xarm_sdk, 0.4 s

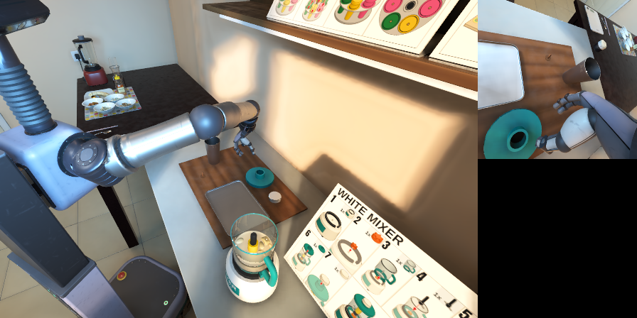R 532 -352 129, 1 -43 -90, 12 90 -43, 54, tips 13 6 105, 20 73 105, 5 73 105, -8 34 56. Base. Camera -191 -677 726, 70 35 -62, 44 -90 -1
arm.set_servo_cartesian([532.3, -352.3, 128.6, -154.5, 3.6, 174.3])
arm.set_gripper_position(569)
arm.move_thumb(12.7, 6.3, 104.9)
arm.move_index(19.7, 72.6, 105.3)
arm.move_middle(5.1, 73.0, 105.4)
arm.move_ring(-8.5, 33.8, 55.8)
base.move(0.0, 0.0, 0.0)

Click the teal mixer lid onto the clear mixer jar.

arm.set_servo_cartesian([534.3, -374.0, 118.4, -166.2, 5.3, 156.6])
arm.move_thumb(12.8, 6.1, 104.9)
arm.move_index(19.7, 72.5, 105.3)
arm.move_middle(5.1, 72.3, 105.4)
arm.move_ring(-8.5, 33.8, 56.4)
